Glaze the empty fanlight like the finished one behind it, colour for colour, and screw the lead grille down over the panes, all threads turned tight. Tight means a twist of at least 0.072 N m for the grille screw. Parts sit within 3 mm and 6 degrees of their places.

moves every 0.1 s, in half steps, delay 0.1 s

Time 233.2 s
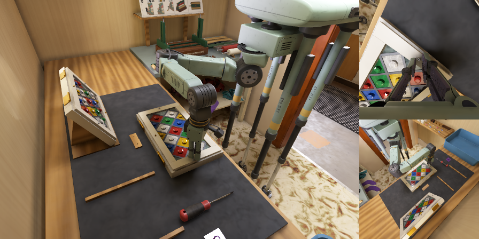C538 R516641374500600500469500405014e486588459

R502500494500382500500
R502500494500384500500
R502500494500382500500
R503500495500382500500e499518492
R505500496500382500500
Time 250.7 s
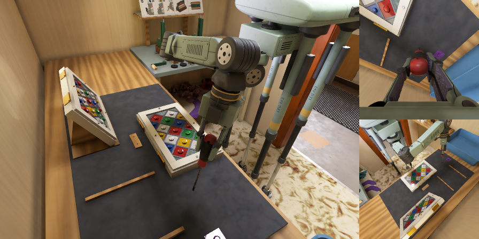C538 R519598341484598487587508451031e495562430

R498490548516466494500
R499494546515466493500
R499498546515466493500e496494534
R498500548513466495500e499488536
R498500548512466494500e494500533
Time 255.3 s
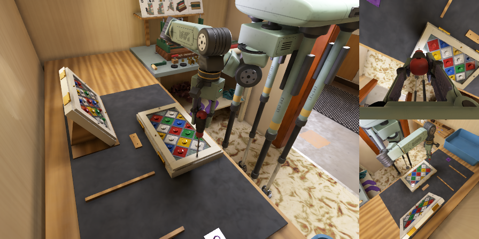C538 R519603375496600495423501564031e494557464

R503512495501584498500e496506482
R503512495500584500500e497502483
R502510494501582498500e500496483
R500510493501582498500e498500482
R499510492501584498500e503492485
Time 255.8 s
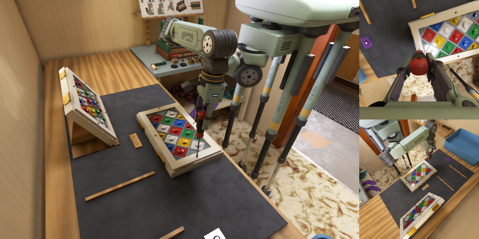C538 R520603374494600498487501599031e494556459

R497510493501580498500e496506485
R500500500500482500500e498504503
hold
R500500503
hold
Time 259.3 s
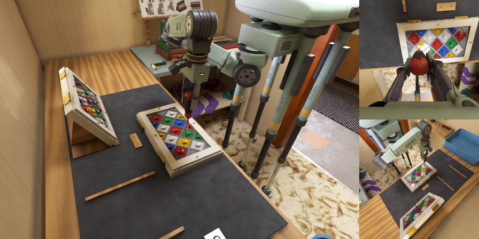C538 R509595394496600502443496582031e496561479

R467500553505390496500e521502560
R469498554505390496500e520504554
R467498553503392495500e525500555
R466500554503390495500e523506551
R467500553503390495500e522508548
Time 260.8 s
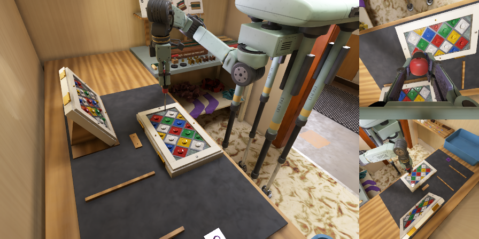C538 R483595435503600503533502406031e515563512

R469508554500450497500e527496524
R470512552500464497500e527498524
R477516540500476500500e519504518
R486520527500486500500
R493516513500494500500
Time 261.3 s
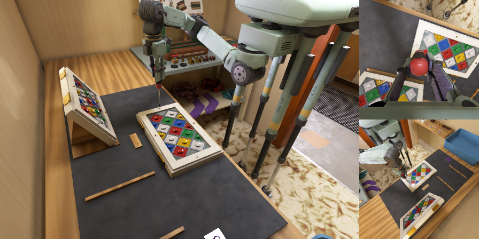C538 R476598448504600503570500429031e521564518

R497510505
hold
hold
hold
R504502505
R506506509
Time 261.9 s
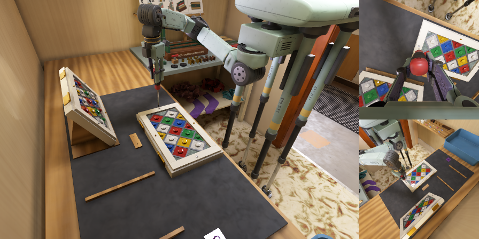C538 R475600450504600503572500431031e521566519

R504508508500498500500
R502508504500500500500
R500508500501506498500
R500510500500514500500
R499510502500526500500
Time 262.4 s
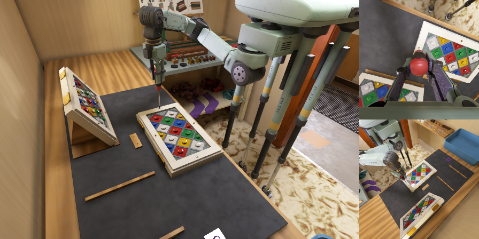C538 R476602451504600503571500430031e522568520

R499512502501540498500
R498512503501568498500
R498512506501594498500e525468506
R500512507500608500500e533460506
R500512507500610500500e530470507
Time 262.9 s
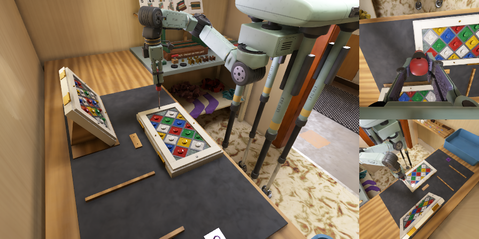C538 R475603452505600501529500404031e525563521

R501512506501612498500e519490508
R501512506501614498500e517496510
R504512505501614498500e516502512
R507512505503612500500e512508511
R506512502503610500500e515502510
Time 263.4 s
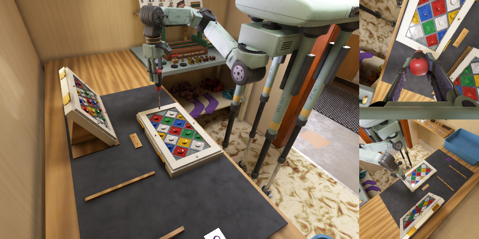C538 R476603453503600496433499426031e531558523

R505512503501610498500e512506511
R506512502501612498500e511502508
R507512500501612498500e508502506
R506512499501612498500e505502503
R504512498501614498500e504496501
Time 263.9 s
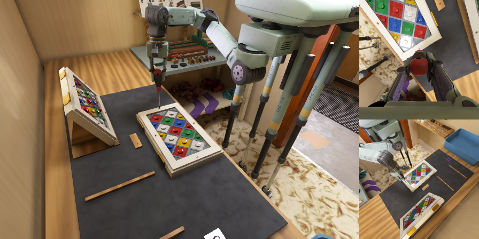C538 R477603454498600495402499517031e535558525

R505512496502612497500e498496496
R503512495501612498500e492506497
R503512495501600498500e491504496
R501512496501588498500e488506496
R501512496501584498500e489500495
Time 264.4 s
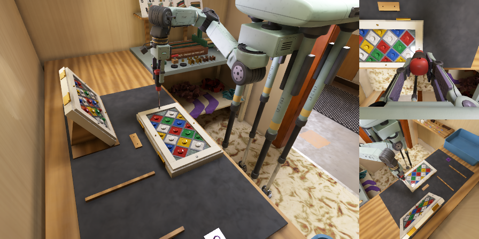C538 R478603453495600498469500595031e534558525

R501512496501582498500e487502493
R501512496501584498500e489500492
R498512496501584498500e484506491
R498510496501582498500e484504491
R498510496501582498500e483506493
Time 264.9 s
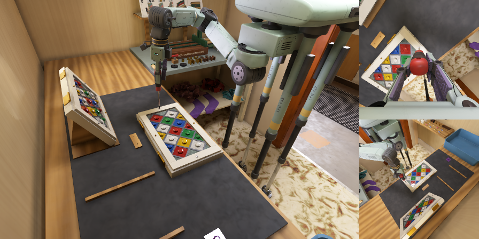C538 R478603451495600502535500594031e532558523

R497510498501584498500e486502492
R497510498500580497500e491494491
R500500500500494500500e502500501
hold
hold
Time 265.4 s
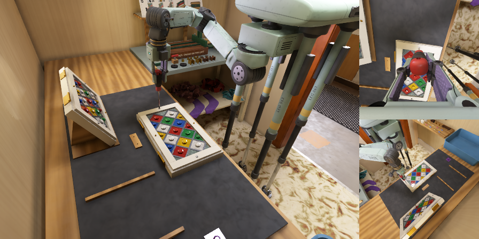C538 R478603451496600504571500570031e530558522

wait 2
R500506500500502500500
R500512500500508500500
R500512500500522500500
R498512499500532500500e496504499
R498512499501532498500e487516501
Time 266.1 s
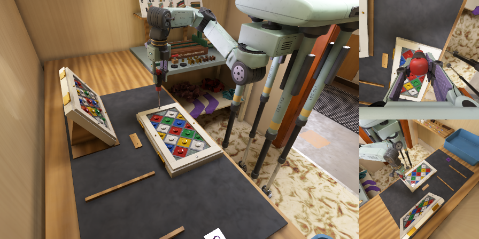C538 R478603451496600504575500566031e531557522

R498512499501524498500e487518501
Re493514503
R500512500498506499500
hold
hold
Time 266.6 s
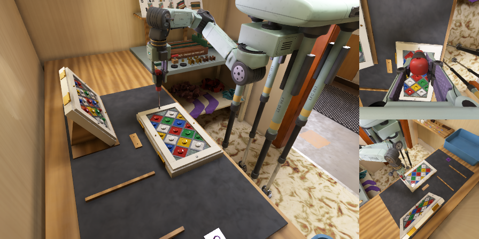C538 R478603450496600505585501553031e529559522

R500506500500494497500
R499502502500488497500
R500496500500490497500
R500492500500496500500
R501488498
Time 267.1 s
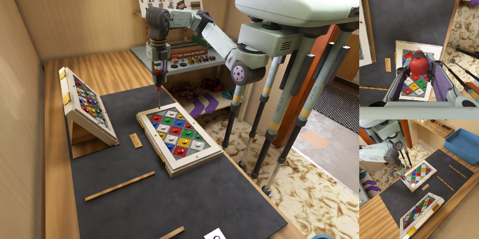C538 R478603451497600504582500557031e528560522

R500488500
R500494500
hold
hold
R500488500
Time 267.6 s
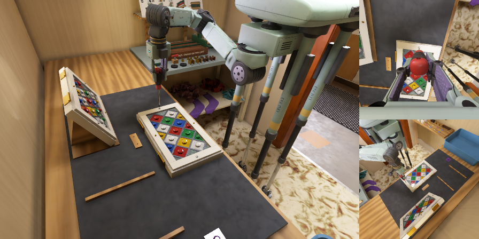C538 R478601451497600504582500557031e528559521

R502476497500498500500
R512472477501488498500
R524476456501478496500
R534484436502468494500
R543490423503456492500
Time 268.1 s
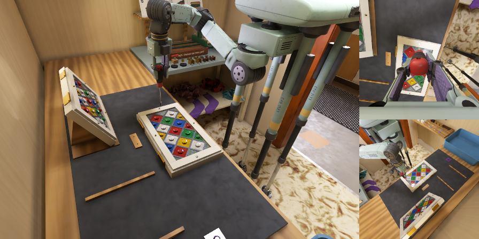C538 R480596446498600505577499564031e526556518

R546496415503430490500
R543498415500408486500e427526441
R540500416499396484500
R540502416497394483500e436516427
R542502414496394482500e447502420
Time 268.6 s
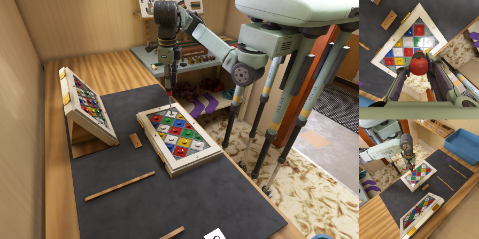C538 R492594424504600507518492598031e510559504

R539502415494394481500e449506417
R537502414492394480500e456504414
R537504414491394479500e459508409
R537504414489396477500e466508410
R536504415486398478500e475502411
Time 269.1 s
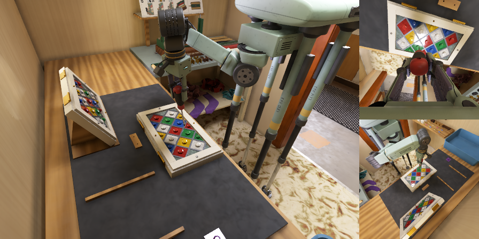C538 R502595401514598511427502568031e497560480

R537504414483396476500e477510408
R537502414481398474500e485506408
R536504415480398473500e487514407
R538504416477400474500e493514409
R539506415475400473500e501508410
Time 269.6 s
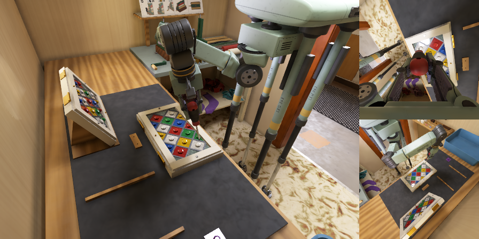C538 R512596377524596515406527479031e492562455

R537506414473400473500e506512409
R539506415469398471500e510516411
R540510413468398470500e517510411
R540514416467404471500e522506417
R539524417465406473500e522522417
